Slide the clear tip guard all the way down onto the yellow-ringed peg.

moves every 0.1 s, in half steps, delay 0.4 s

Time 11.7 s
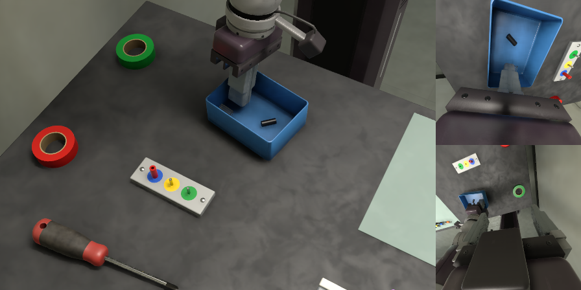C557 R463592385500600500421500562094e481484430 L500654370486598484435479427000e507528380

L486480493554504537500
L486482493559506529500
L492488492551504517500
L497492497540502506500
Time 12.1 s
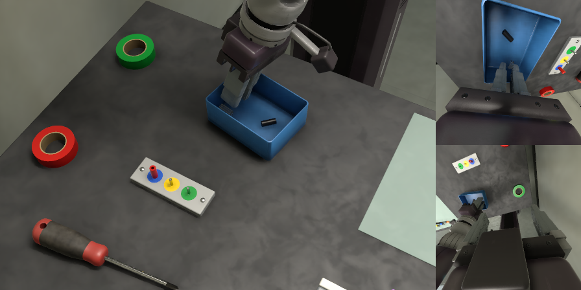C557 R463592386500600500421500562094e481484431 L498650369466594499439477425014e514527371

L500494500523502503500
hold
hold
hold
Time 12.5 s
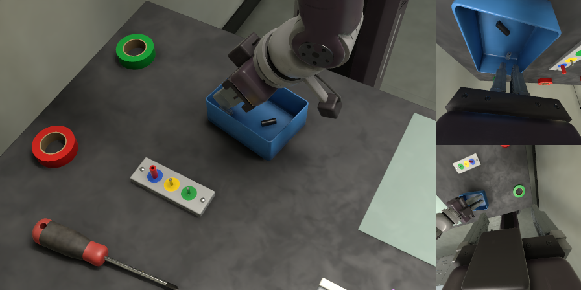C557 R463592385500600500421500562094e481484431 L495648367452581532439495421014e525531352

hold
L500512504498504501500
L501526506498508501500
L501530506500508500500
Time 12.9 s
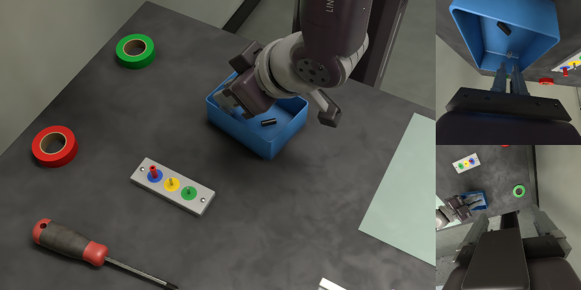C557 R463592385500600500421500562094e481484431 L495647367451579538439500421014e527533349

L500526504500506500500
L500520504
L500514504
L501506502
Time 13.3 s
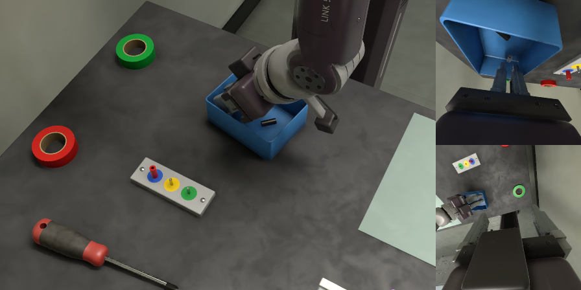C557 R463592385500600500421500562094e481484431 L495651368453579540436500423014e526536349

hold
hold
hold
L501498502499500498497
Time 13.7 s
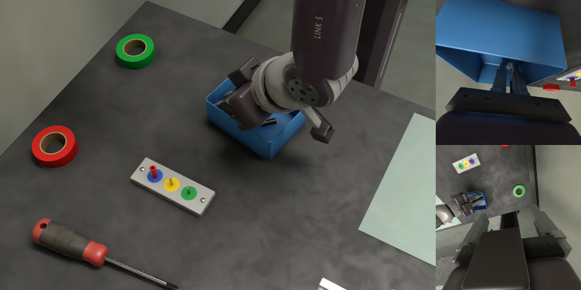C557 R463592385500600500421500562094e481484431 L495655368453579541434500425014e525541349

L501498502499500498496
L499498503500500500497
hold
hold
hold
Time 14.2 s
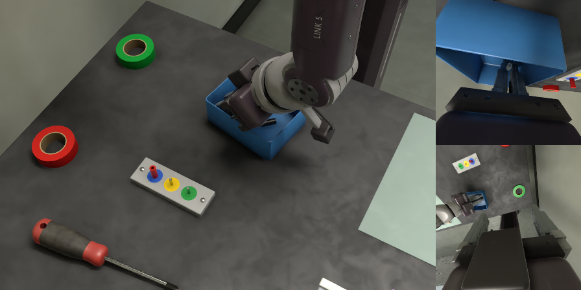C557 R463592385500600500421500562094e481484431 L495655368454579540434500424010e525541349

hold
L501498502498500501496
L501498502498500501497
L501498502500500500500
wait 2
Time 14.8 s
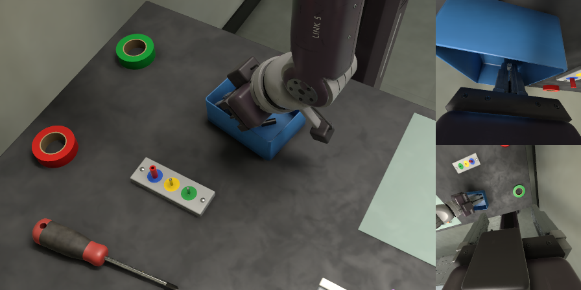C557 R463592385500600500421500562094e481484431 L495655368454579540434500424008e525541349

hold
hold
Re499502498 Le493500490
hold
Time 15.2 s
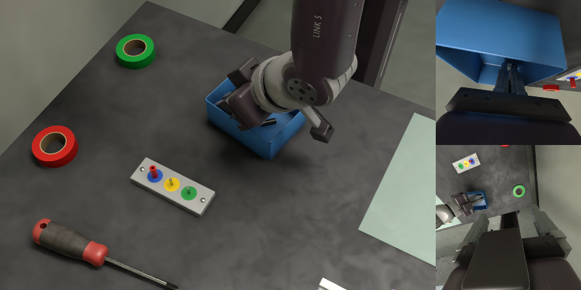C557 R463592385500600500421500562094e481484431 L495655368454579540434500425008e525541349

L501500502
hold
hold
hold
hold
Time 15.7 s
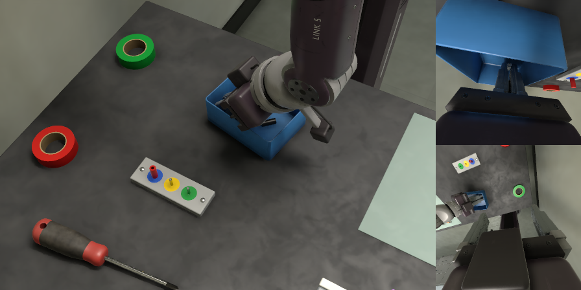C557 R463592385500600500421500562094e481484431 L495655368454579540434500425008e524540348

L504478498
L507458497
L510436493
L509430491495504498500
L498444486476514491500
L486468482460524485500
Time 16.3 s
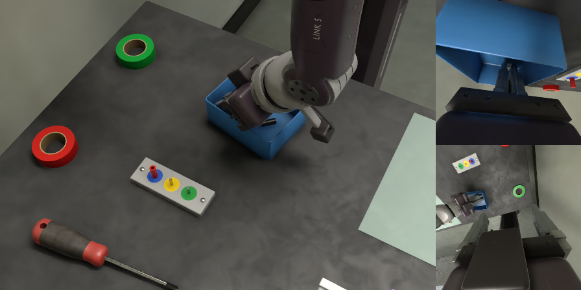C557 R463592385500600500421500562094e481484431 L495654368454579540434500424008e525539348

L477486482458530479500
L473496479462532478500
L472502477462532479500
L474504476461532482500
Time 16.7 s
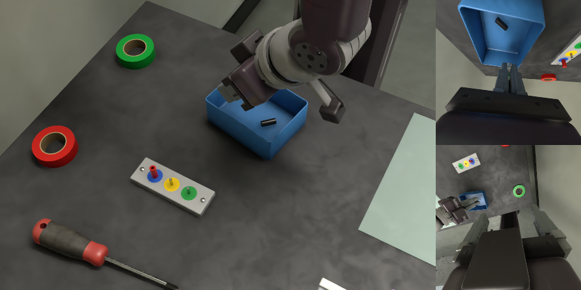C557 R463592385500600500421500562094e481484431 L496641365457583536432496427008e525525350

L481504482468526486500
L486502489474520490500
L487502490475516493500
L486502489475516493500
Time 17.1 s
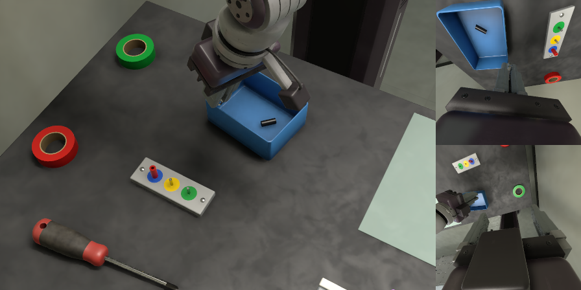C557 R462592385500600500421500562094e481484431 L491640361476595518417489446008e516517361

L489502490480514494500
L492502492484510494500
L497504497485508496500
L500504500486506498500
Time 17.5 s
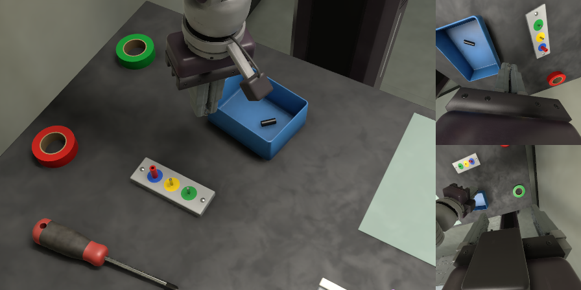C557 R463592385500600500421500562094e481484431 L487641357485599501408486463008e510517368

L499500498486506498500
L497500497486508498500
L497502497486508498500
L497502497486508498500
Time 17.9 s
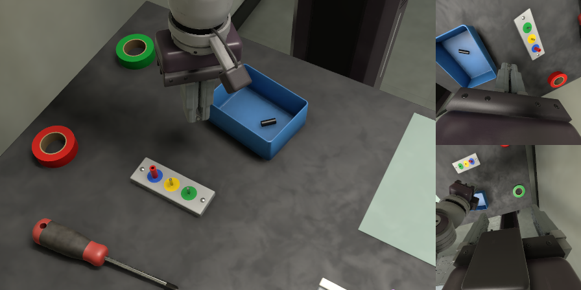C557 R462592385500600500421500562094e481484431 L485642356489599489405486473008e508518373

L496500495485508496500
L491504491468514492500
L484510483447526489500
L476512480431532487500
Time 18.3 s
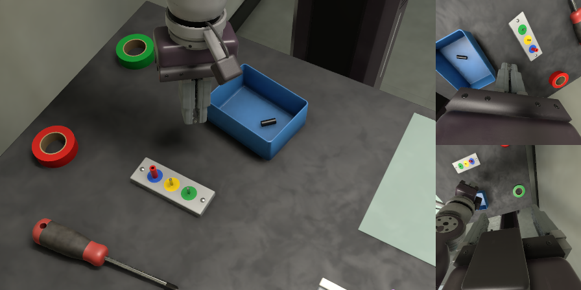C557 R463592386500600500421500562094e481484431 L484643355490597480403485479008e508520377

L474510481424530486500
Re499498498 L477506484433526488500e563614584
L486504489450520491500
L499496494466514493500
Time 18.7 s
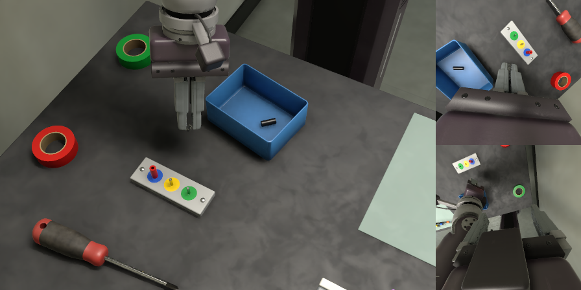C557 R463592385500600500421500562094e481484431 L482644352491591459401488493008e504525384

hold
hold
L498500501498500501500
hold
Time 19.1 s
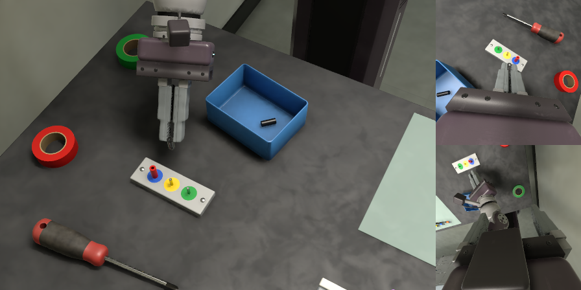C557 R462592386500600500421500562094e481484430 L476647349488566426401498515008e507543398

hold
R503498503
hold
L503498501
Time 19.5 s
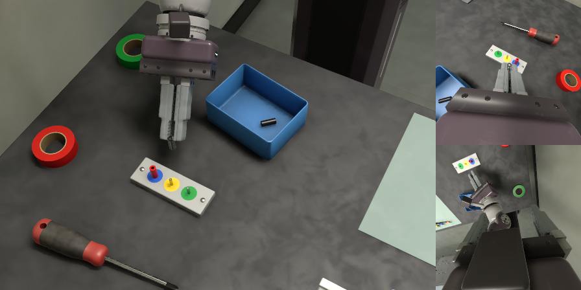C557 R463592385500600500421500562094e481484430 L477646348487561422401500517008e509547400

L503500492
L502500479
L501502467503500501500
L500504461
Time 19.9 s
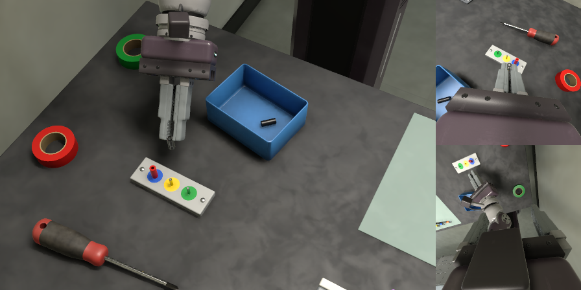C557 R463592386500600500421500562094e481484430 L477646349487561422401500517008e509547400

L502506464
L501506473
L501504487
hold
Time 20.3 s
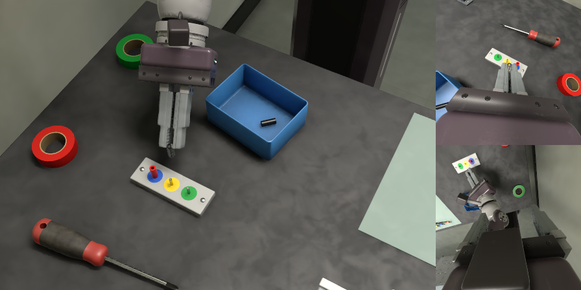C557 R462592386500600500421500562094e481484430 L477647344487562422401500517008e510547397

hold
hold
L503498501
hold
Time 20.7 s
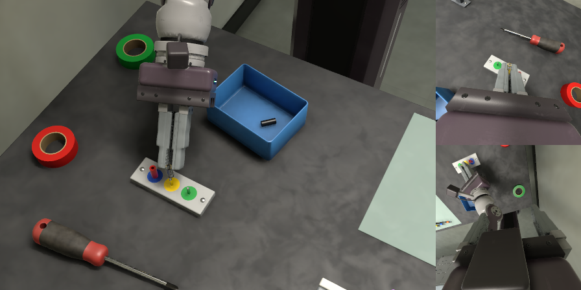C557 R463592386500600500421500562094e481484430 L476648338487562423401500517008e510549393

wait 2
L500500500
L499504498502500499500
L501504497
L502504499
L502504499
L500504500
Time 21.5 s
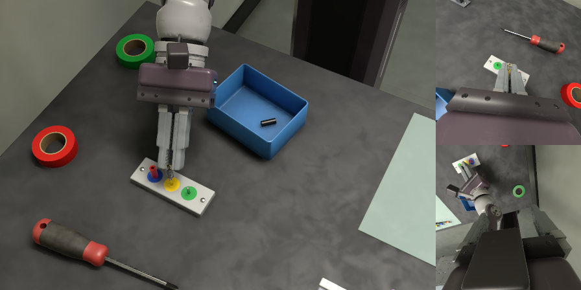C557 R463592386500600500421500562094e481484430 L476648338486562423401500517008e510549393

L501504502
L503506501
L503506501500500500500
hold
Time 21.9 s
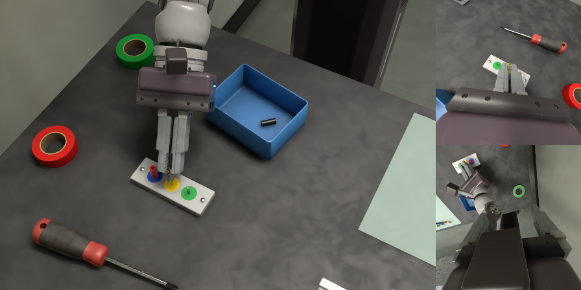C557 R463592386500600500421500562094e481484430 L476649338487563423401500517008e510550392

hold
hold
hold
hold
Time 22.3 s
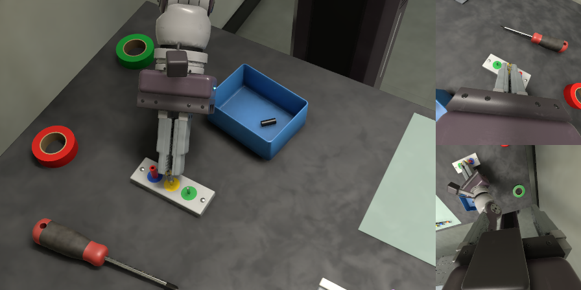C557 R463592386500600500421500562094e481484430 L476651338487562423401500517008e510551392

L501502502506500499500
L501502502514500498500
L502502504524498496500
L503500503529498496500
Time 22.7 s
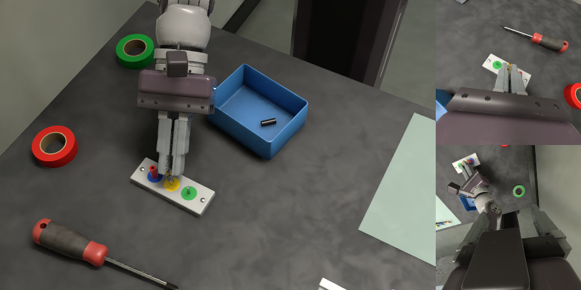C557 R463592386500600500421500562094e481484430 L476651338487562423401500517008e510551392

L502502504527500497500
L502506504523500497500
L501508502514500498500
L503508501506500499500
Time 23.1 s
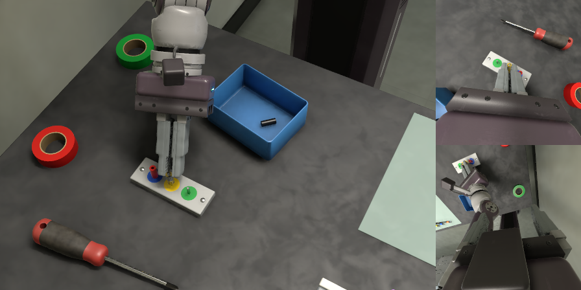C557 R463592386500600500421500562094e481484430 L476651338489572431401500516008e510548390

hold
hold
L503504501502500499500
hold
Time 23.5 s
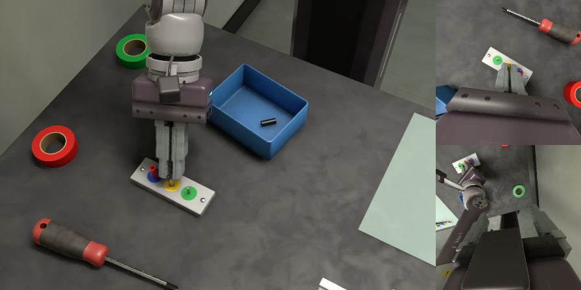C557 R463592386500600500421500562094e481484430 L476653338490581442401500516008e510544385

hold
L501498502500500500500
hold
hold
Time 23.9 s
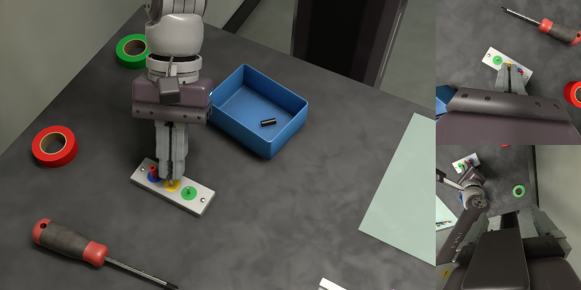C557 R463592386500600500421500562094e481484430 L476653338490581442401500516008e510544385

hold
L503498501500500500505
hold
hold
L501492502504500500500
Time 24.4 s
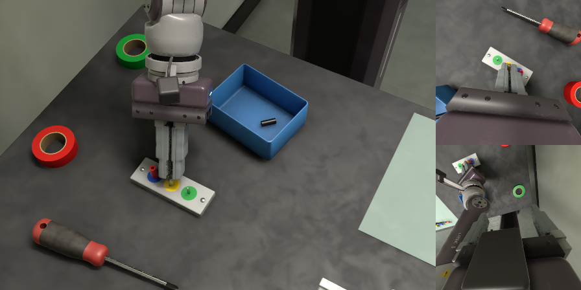C557 R463592385500600500421500562094e481484430 L476653338491581442401500516008e510544385

L502482504511502500500
L502464505518502496500
L503446507528500494500
L511434510532498494500
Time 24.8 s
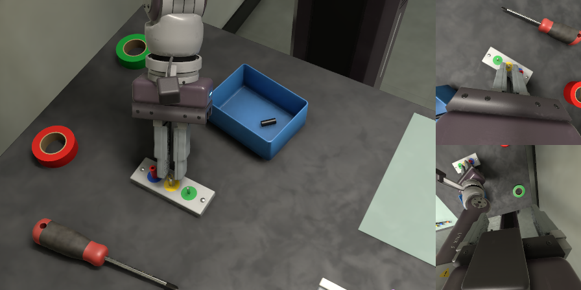C557 R463592386500600500421500562094e481484430 L476653338491581442401500516013e510544385

L520430511531498495500
L523442512524500496500
L519454509518500496500
L514474507512500497500
